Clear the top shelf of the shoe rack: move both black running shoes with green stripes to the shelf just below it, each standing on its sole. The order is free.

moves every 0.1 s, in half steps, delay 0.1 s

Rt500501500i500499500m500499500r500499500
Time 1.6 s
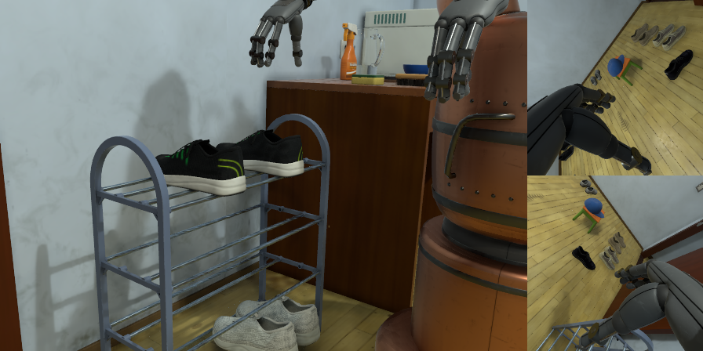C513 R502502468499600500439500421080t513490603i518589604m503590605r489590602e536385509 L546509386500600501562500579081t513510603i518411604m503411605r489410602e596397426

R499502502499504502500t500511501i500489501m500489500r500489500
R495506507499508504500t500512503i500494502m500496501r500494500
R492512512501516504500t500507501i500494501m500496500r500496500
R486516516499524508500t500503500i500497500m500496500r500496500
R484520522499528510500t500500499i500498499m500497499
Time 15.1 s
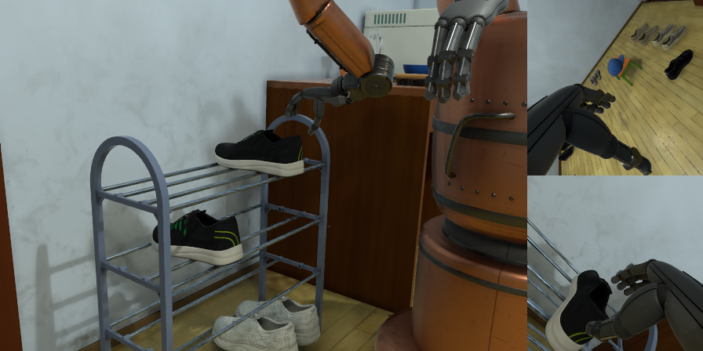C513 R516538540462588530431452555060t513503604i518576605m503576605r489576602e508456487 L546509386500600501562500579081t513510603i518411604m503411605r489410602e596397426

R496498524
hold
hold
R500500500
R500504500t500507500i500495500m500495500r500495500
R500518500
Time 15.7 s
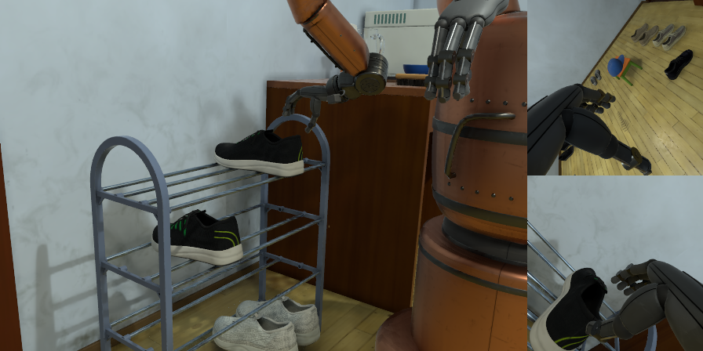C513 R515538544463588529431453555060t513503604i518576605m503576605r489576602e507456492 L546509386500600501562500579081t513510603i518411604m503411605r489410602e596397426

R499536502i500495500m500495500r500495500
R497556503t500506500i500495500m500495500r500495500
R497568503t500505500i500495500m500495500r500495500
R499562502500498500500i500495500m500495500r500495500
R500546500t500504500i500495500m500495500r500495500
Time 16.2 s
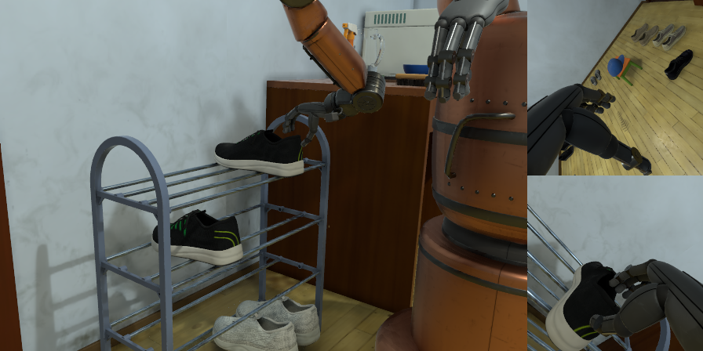C513 R515549545463588529431453555044t513511604i518568605m503568605r489568602e509465493 L546509386500600501562500579081t513510603i518411604m503411605r489410602e596397426

R499524502i500495500m500495500r500495500
Rt500504500i500495500m500495500r500495500
Ri500501500m500495500r500495500
R501500498t500503500i500501500m500495500r500495500
Rt500503501m500495500r500495500
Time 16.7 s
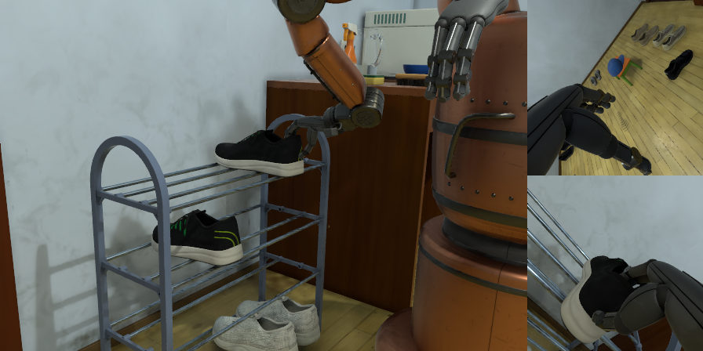C513 R515556545463588529431453555033t513516604i517564605m503561605r490561602e510471494 L546509386500600501562500579081t513510603i518411604m503411605r489410602e596397426

Rm500495500r500495500
Rt500504500m500495500r500495500
Rt500505500m500495500r500495500
Rt500505500m500495500r500495500
Rt500505500m500495500r500494500
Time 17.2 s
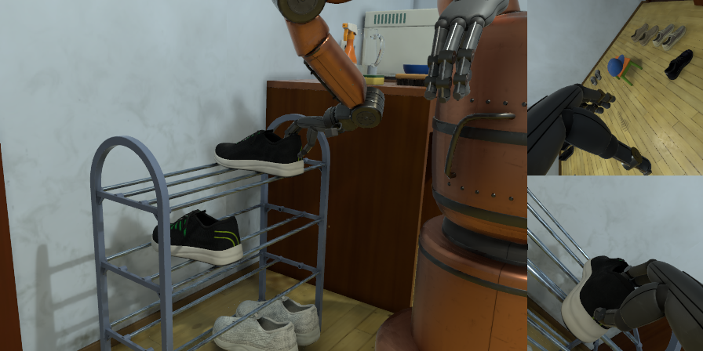C513 R515556545463588529431453555026t513521605i517566605m503554605r490554602e510471494 L546509386500600501562500579081t513510603i518411604m503411605r489410602e596397426

Rt500504500m500495500r500500499
Rt500505500m500495500r500501499
Rt499500500m500495500
Rm500495500
Rt500506499i500497500m500499500
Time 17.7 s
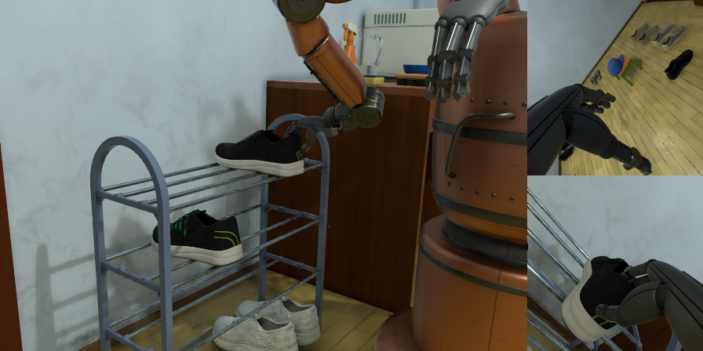C513 R515556545463588529430453555018t513525605i517566605m503546605r489553602e510471494 L546509386500600501562500579081t513510603i518411604m503411605r489410602e596397426

Rt501516495i500492499m500498498r500499500
Rt502520493i500490498m501498497
R499498502i500490498r500498499
R499488502t501519492i500490498m501497498r500497499
R500476500t501521492i500490499m500495498r500496499
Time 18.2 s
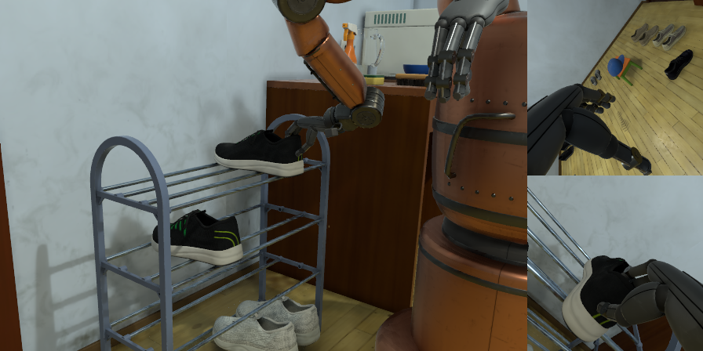C513 R515556545463589528430454555012t514528604i517563604m504544604r489553602e510471494 L546509386500600501562500579081t513510603i518411604m503411605r489410602e596397426

R500470500t502522491r500497499
R500474500t502523491i501490499
R500482500t502521492i501491499
Rt502523490i501490498
Ri500490498
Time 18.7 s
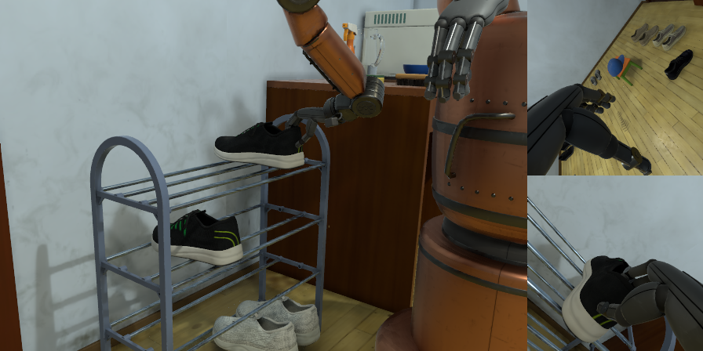C513 R515550545464589528430454555012t513528604i517562605m503543604r490552601e509466493 L546509386500600501562500579081t513510603i518411604m503411605r489410602e596397426

R502498501503500503500
hold
hold
R514498486501502503500
R528498470501504503500
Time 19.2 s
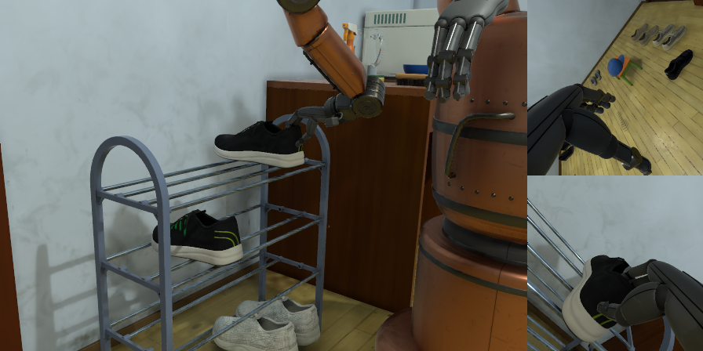C513 R515550545463588529431453555011t513528604i517561604m503543604r490552601e509466493 L546509386500600501562500579081t513510603i518411604m503411605r489410602e596397426

R546498449502506501500
R558498432500508500500
R561498420499512502500
R555500411501514503500
R545500404501520503500e512500443
